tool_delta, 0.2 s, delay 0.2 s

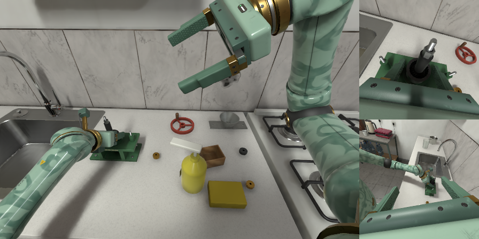R 2 84 272, -87 49 3, -17 -35 92, 110. L -262 420 442, 5 59 81, 100 -2 -5, 72. Base. Head -28 38. Camera 1401, 0 62 79, 100 0 0

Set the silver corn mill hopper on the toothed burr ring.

R500500500 L500500489500500500500 B500500500
